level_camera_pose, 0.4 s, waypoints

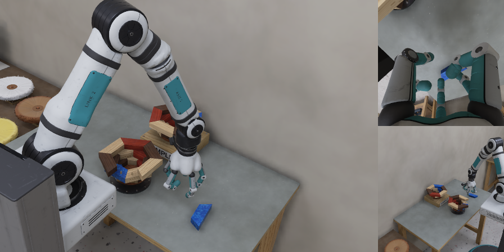R 59 951 1007, -1 100 1, 89 1 -45, 58, tips 0 -37 147, 26 -8 108, 22 30 147, -22 30 147, -25 -9 108. Base. Camera 1048, 5 58 82, 100 -8 0
R515738502499600501589501455058t500500500i500500500m500500500r500500500l500500500 B500500500

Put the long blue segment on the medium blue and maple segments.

R523744496500600500591500458058t500499500i500500501 B500499500
